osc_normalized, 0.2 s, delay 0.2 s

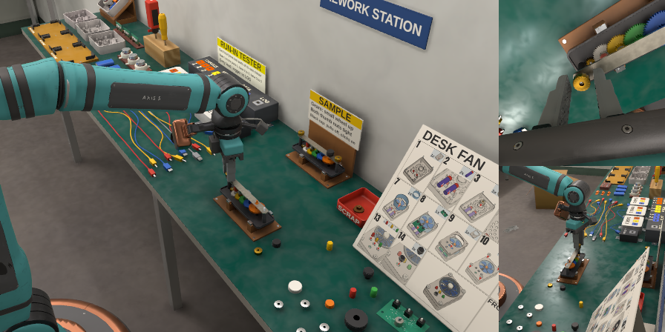R 594 -194 884, 0 0 -100, -54 -84 0, 27. Camera -124 -869 1639, 61 52 -60, 64 -76 0

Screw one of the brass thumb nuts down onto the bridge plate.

[0.001, 0.001, 0.002, 0.004, -0.003, -0.002, 0.99]
